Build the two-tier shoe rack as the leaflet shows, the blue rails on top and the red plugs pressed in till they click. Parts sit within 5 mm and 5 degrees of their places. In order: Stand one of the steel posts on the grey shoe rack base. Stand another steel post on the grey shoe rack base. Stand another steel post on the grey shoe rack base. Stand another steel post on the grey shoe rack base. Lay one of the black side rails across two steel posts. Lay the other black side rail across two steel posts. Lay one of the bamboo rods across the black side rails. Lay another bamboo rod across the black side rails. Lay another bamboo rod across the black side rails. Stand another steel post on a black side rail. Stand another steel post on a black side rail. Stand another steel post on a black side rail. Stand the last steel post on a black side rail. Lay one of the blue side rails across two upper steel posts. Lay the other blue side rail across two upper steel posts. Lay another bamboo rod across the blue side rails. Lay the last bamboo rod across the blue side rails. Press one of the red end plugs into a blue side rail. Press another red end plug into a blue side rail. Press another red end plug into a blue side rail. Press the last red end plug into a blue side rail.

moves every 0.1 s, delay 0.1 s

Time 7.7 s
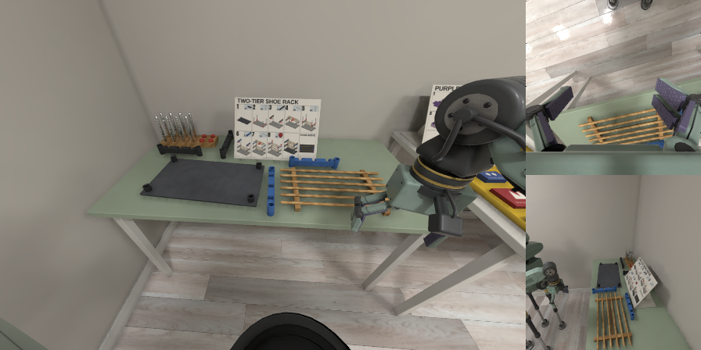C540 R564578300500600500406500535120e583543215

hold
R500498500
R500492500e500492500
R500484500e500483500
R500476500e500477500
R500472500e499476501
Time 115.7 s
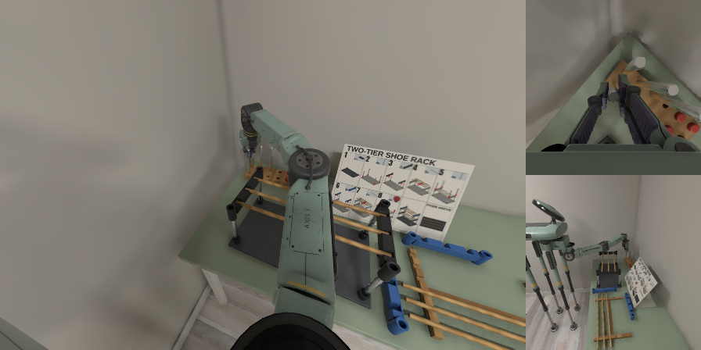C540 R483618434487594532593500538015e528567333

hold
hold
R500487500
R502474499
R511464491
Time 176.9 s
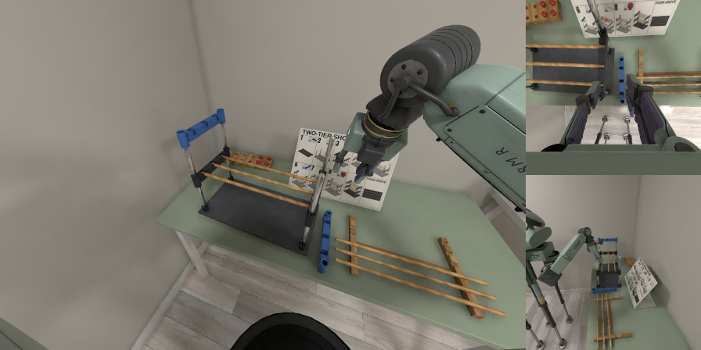C540 R555567333506592538593508464042e593552245

R508553491500500501500
R504555496500500501500
R501555499500499501500
R500557499500499501500
R499555499
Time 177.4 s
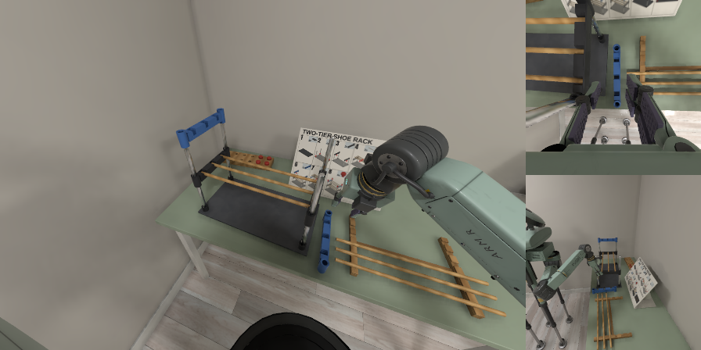C540 R558592330504592539593510465042e596571234

R499555500500499501500
R500552500e497536492
R500549500500499501500
R499540499
R499529499
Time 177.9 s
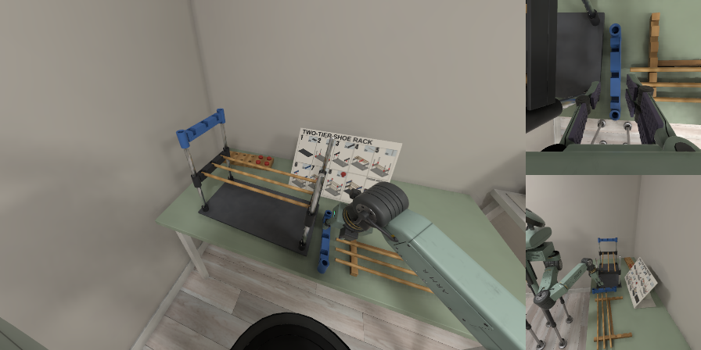C540 R558623330502592539594512467042e595590228

R500518500
R501511500
R501506500
R500504500
hold
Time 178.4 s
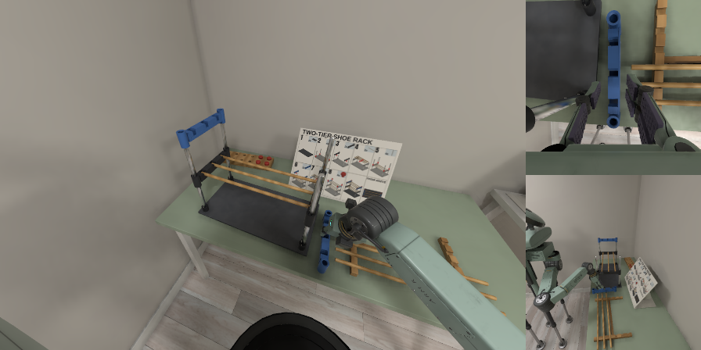C540 R558630330502592539594512467042e594595226

R500501500
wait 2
R503504508
R505509517
R505518520
R503525517
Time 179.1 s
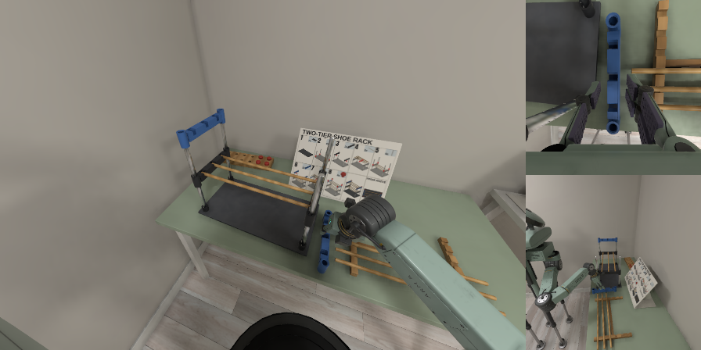C540 R559632333502592539594512467042e594596229

R501526511501500500500
R499523505
R498518501
R498513500500500500500
R499507500
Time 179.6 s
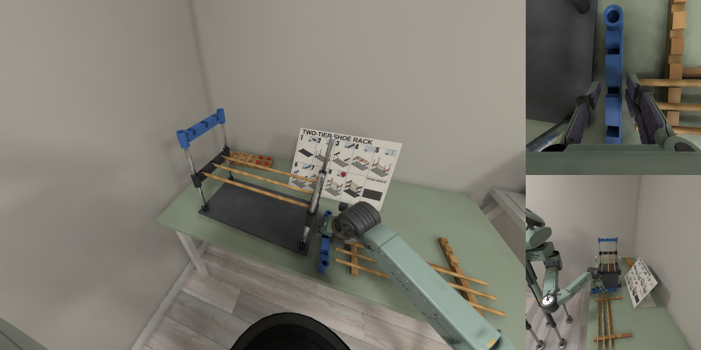C540 R559644338502592539594512467042e593602232

hold
hold
R500500500500500500460
R500500500500500500460
R500500500500500500460
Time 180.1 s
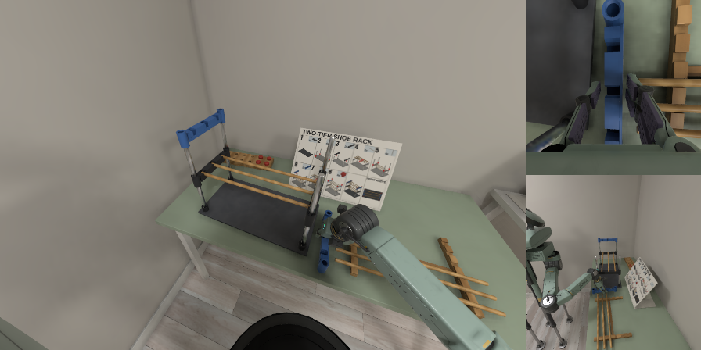C540 R559646338502592539594512467042e593602232

hold
hold
hold
hold
hold
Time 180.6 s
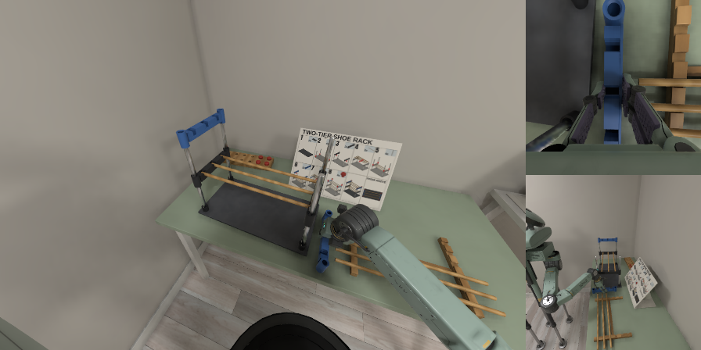C540 R559646338502592539594512467026e593602232

hold
hold
hold
R500487500
R500472500
R500456500500501499500
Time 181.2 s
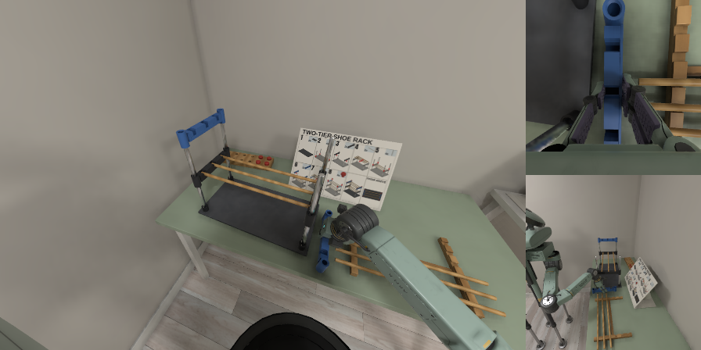C540 R559644338502592539594512467026e593602232

R500447500499501498500
R500442500499501498500
R500443500499501498500
R501442500
R501441501499501498500
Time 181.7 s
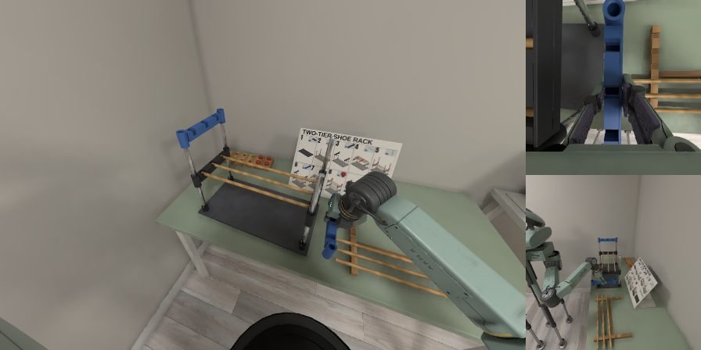C540 R559618338505592538593509465026e597586238

R501442501499501498500e500467515
R500442500500501498500e498467513
R500442500500501498500
R501442500499501498500e493453504
R500443502499501498500e489448501
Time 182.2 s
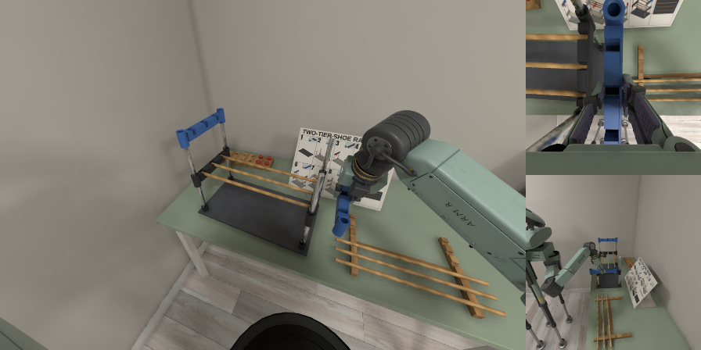C540 R559587338509592537593506463026e596567244

R498442504e486451507
R492447511500501498500e486460518
R486451520500501498500
R480464530499501498500e484471541
R476477535499501498500e483478545
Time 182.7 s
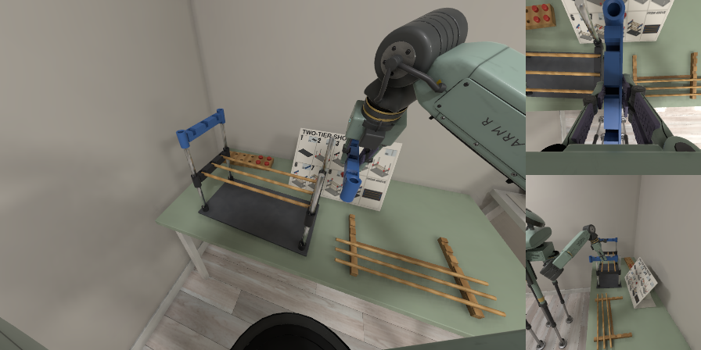C540 R556559342512593535592502462026e589543251

R478490532e486486536
R484496523501501499500e490491523
R492499512
hold
hold
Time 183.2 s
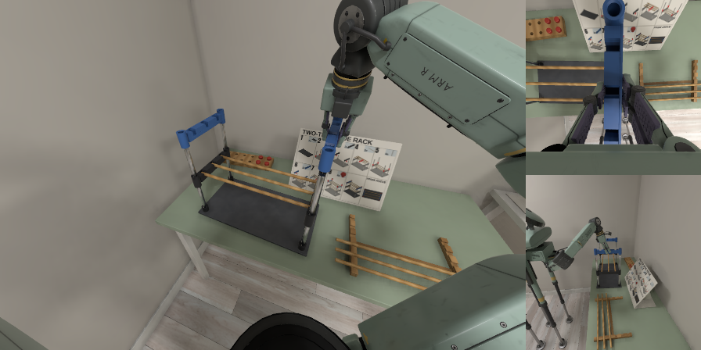C540 R547553356515593534592500460026e583536267

hold
hold
hold
R500503500
R500507500
R500511500
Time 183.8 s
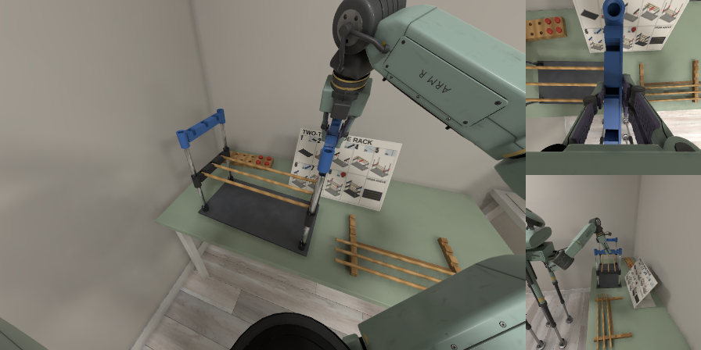C540 R547554356515593535592500460026e583536267

R500513500
R500514499
R500514499
R500514500
R500514500
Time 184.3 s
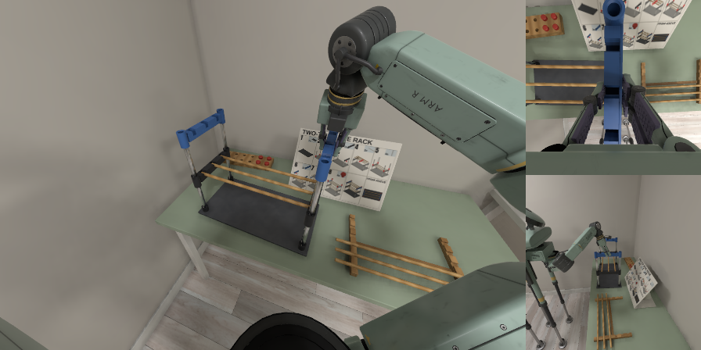C540 R547561356515593535592500460026e585539266

R500509500
hold
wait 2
R500500500
hold
hold
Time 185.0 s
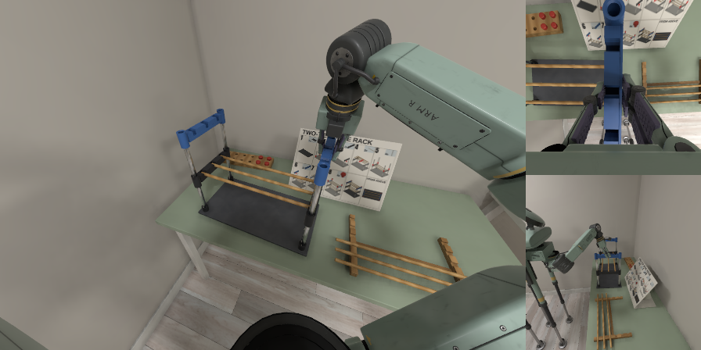C540 R547563356515593535592500460026e586541266

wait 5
R500500500500500500516
hold
hold
hold
hold
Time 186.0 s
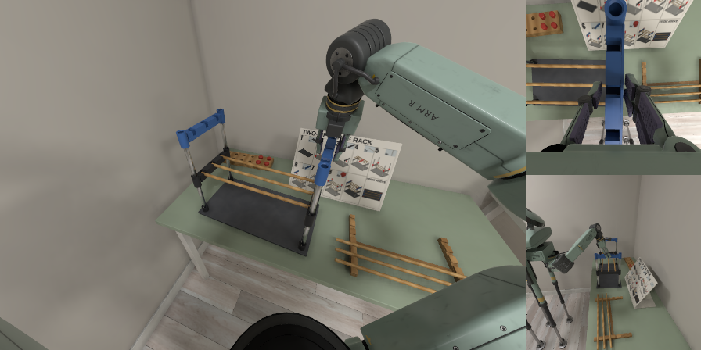C540 R547563356515593535592500460041e586541266

hold
R500498500
R500488500
R501477501499499500500
R502464500498494500500
